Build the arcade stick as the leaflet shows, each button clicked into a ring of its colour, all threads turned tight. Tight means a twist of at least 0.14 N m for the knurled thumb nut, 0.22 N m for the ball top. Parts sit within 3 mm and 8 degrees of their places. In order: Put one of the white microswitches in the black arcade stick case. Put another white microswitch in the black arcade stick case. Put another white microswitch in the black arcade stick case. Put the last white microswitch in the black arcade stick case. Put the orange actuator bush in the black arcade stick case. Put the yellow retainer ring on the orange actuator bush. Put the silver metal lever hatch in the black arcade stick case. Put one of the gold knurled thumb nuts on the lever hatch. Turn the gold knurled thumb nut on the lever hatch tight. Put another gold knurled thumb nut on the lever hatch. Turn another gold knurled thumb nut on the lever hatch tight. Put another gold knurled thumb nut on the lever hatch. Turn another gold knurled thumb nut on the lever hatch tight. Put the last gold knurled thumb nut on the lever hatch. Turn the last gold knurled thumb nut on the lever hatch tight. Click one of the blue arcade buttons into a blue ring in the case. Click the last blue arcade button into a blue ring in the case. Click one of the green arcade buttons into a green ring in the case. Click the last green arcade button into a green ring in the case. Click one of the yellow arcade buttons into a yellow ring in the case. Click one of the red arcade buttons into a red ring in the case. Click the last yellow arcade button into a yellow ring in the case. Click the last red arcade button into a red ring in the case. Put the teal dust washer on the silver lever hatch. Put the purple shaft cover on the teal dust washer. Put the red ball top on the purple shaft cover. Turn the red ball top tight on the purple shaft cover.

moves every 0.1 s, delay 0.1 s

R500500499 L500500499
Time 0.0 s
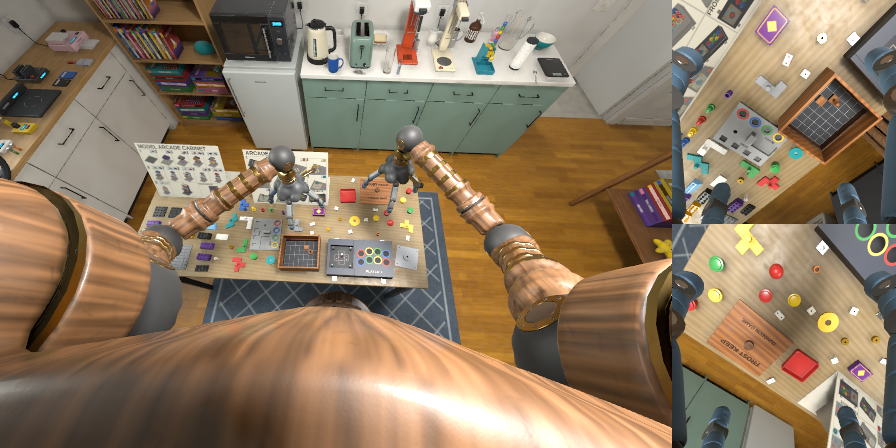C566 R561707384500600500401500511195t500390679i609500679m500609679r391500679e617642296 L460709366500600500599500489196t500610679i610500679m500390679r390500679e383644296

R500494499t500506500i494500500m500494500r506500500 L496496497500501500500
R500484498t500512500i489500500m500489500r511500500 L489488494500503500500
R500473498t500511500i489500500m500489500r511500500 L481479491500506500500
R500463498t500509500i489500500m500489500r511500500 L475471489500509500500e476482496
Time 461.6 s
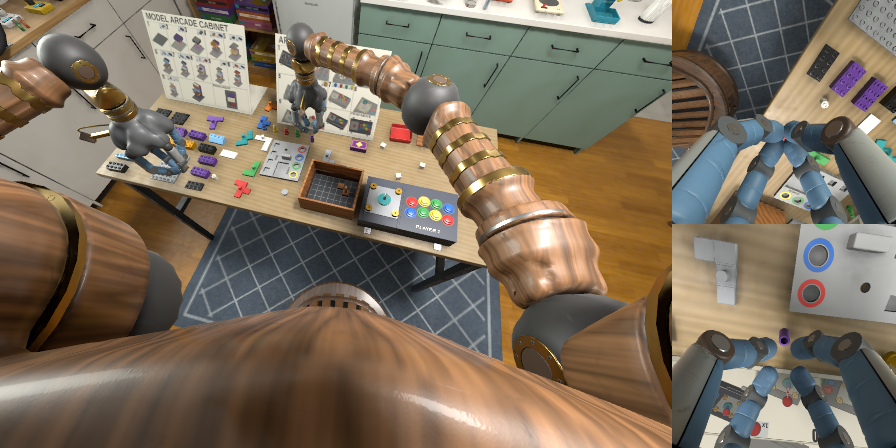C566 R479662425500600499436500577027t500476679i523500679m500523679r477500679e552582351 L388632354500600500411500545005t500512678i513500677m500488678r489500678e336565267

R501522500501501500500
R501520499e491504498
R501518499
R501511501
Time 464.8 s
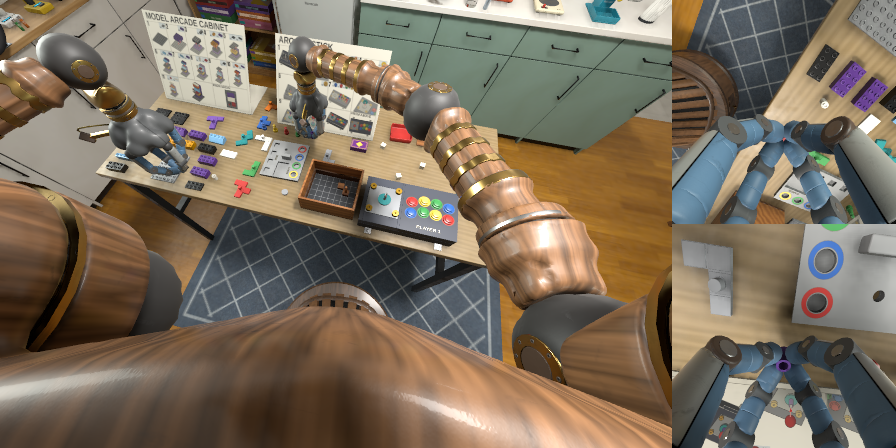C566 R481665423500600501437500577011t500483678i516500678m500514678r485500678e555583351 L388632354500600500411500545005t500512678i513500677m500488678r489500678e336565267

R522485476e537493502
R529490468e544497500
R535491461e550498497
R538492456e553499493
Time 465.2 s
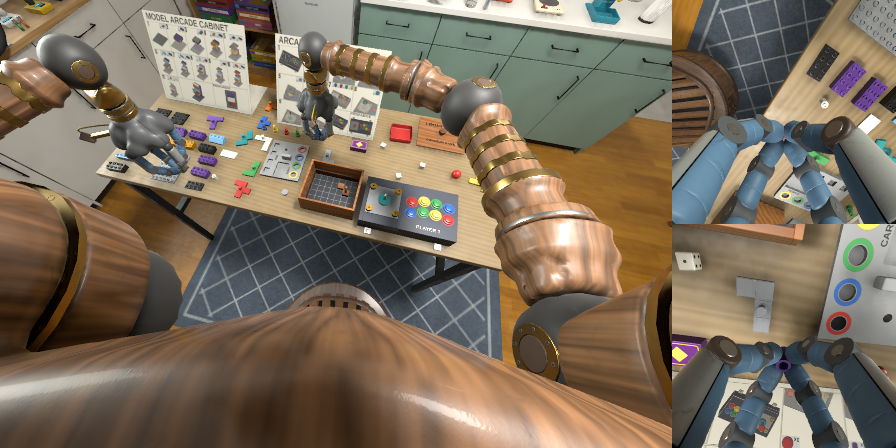C566 R493657409500600502437499577011t500483678i516500678m500514678r485500678e581581351 L388632354500600500411500545005t500512678i513500677m500488678r489500678e336565266

R541491453e552499490
R542491452e550500487
R541491452e547499485
R541491452497500500500e543498484
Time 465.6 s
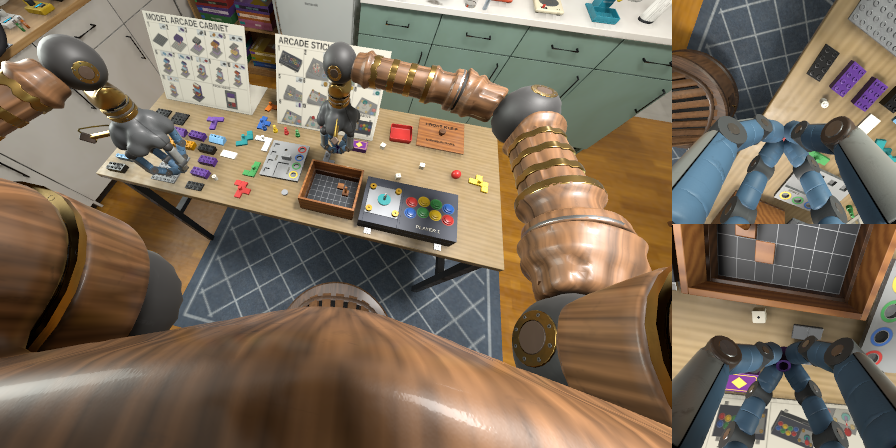C566 R507652391500600502437498577011t500483678i516500678m500514678r485500678e601582346 L388632354500600500411500545005t500512678i513500677m500488678r489500678e336565267

R542490453i497499498m501493496r503501498e542496482
R542491453e540497480
R542490452e539496478
R540491454e536497477
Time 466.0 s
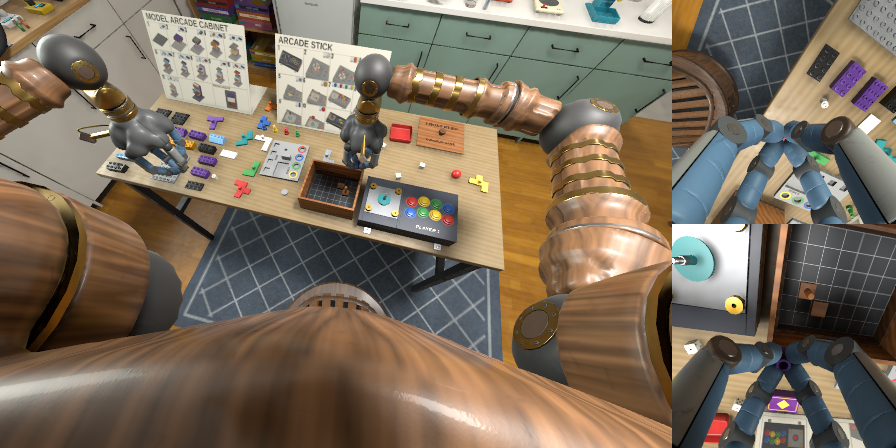C566 R525647370499600501437499577011t500483678i516499678m500514678r485500678e623581337 L388632354500600500411500545005t500512678i513500677m500488678r489500678e336565267

R538491456e533494477
R534493461
R529494468
R521500478r502499499
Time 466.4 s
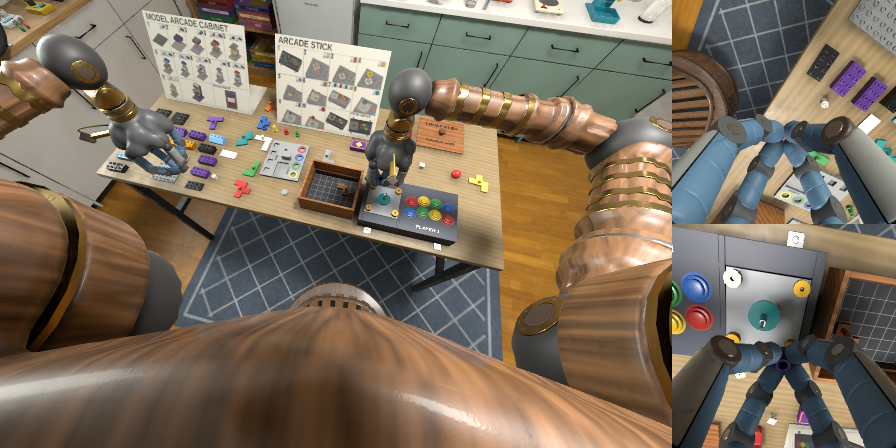C566 R540643351499600501437499577011t500483678i516499678m500513678r485501678e640581324 L388632355500600500411500545005t500512678i513500677m500488678r489500678e335565267

R513509488
R507513495
R503508499
hold
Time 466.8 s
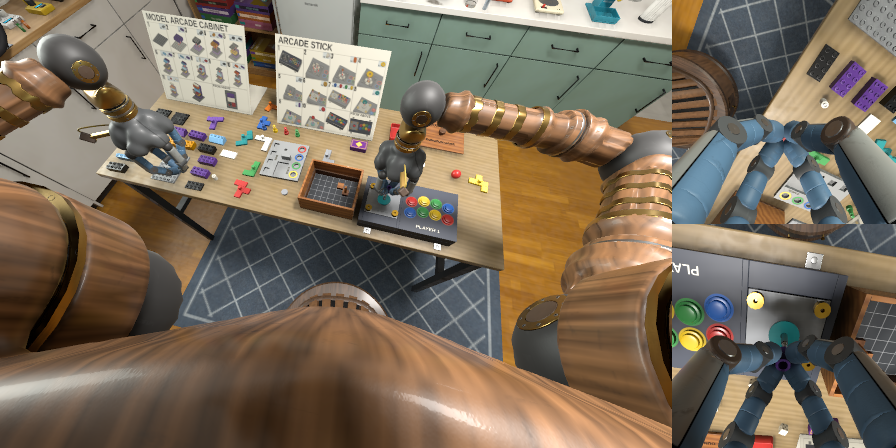C566 R545645346500600500437500577011t500483678i516499678m500513678r485500678e646582318 L388632355500600500411500545005t500512678i513500677m500488678r489500678e335565267

hold
R500506501
R500510501
R500513501
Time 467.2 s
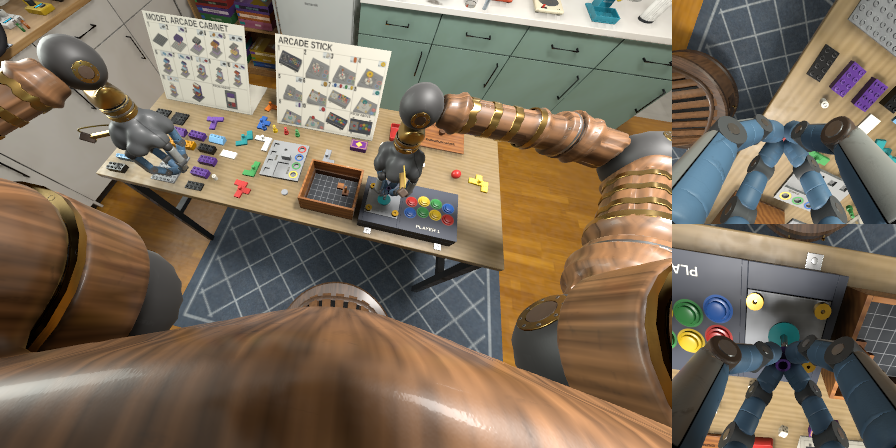C566 R544646346500600500437500577011t500483678i516499678m500513678r485500678e646583318 L388632355500600500411500545005t500512678i513500677m500488678r489500678e335565267

R501515501
R501516501
R501516501e495501505
R501515501e495501505
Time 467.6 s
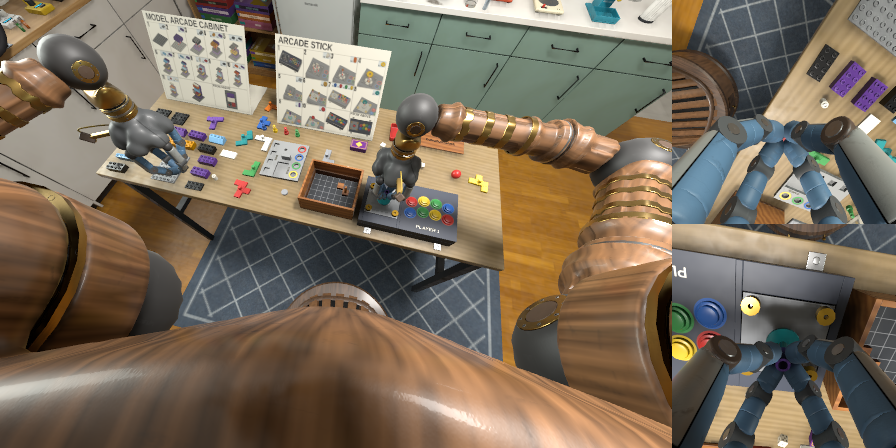C566 R544653346500600500437500577011t500483678i516499678m500513678r485500678e646586317 L388632355500600500411500545005t500512678i513500677m500488678r489500678e335565267

R501513501
R501509500
Ri498501499m501496498r501499499
Rt500501500i499500500m500499500r501500500
